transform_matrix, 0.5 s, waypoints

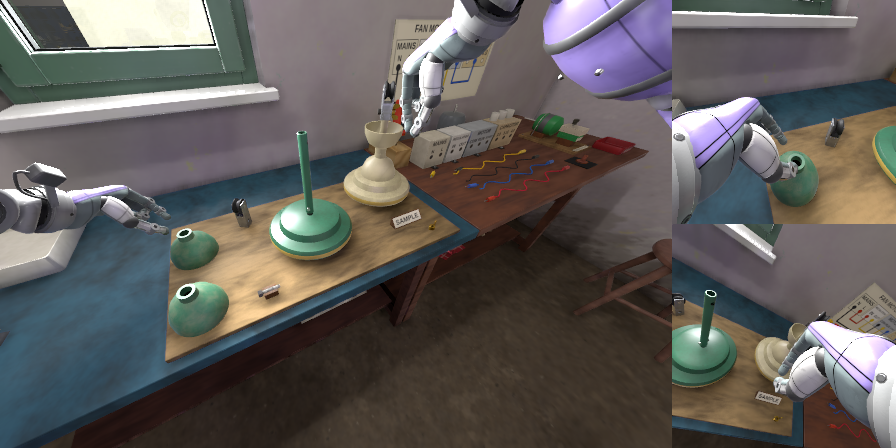R 536 -243 294, 0 0 -100, 100 0 0, 0, tips 16 36 122, 17 55 123, 6 43 74, -10 40 65. L 623 229 120, 10 -55 -83, -99 -17 0, 18, tips 15 -23 124, 15 -70 125, 6 -43 74, -10 -40 65. Base. Camera 202 -22 421, 72 -20 -67, -26 -97 0
right matrix: 0.000 1.000 0.001 0.536 1.000 0.000 0.000 -0.243 0.000 0.001 -1.000 0.294; gripper: 0.000; thumb: 0.016 0.036 0.122; index: 0.017 0.055 0.123; middle: 0.006 0.043 0.074; ring: -0.010 0.040 0.065
left matrix: 0.141 -0.985 0.095 0.623 -0.816 -0.170 -0.553 0.229 0.561 0.000 -0.828 0.120; gripper: 0.018; thumb: 0.015 -0.023 0.124; index: 0.015 -0.070 0.125; middle: 0.006 -0.043 0.074; ring: -0.010 -0.040 0.065
base: 0.000 0.000 0.000

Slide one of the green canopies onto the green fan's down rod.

right matrix: 0.000 1.000 0.001 0.537 1.000 0.000 0.001 -0.242 0.001 0.001 -1.000 0.293; gripper: 0.010; thumb: 0.016 0.029 0.125; index: 0.015 0.065 0.126; ring: -0.010 0.040 0.066
left matrix: 0.142 -0.985 0.096 0.626 -0.816 -0.172 -0.552 0.231 0.561 0.000 -0.828 0.114; gripper: 0.023; thumb: 0.015 -0.020 0.124; index: 0.016 -0.075 0.125; middle: 0.006 -0.043 0.075; ring: -0.010 -0.040 0.066
base: 0.000 0.000 -0.001
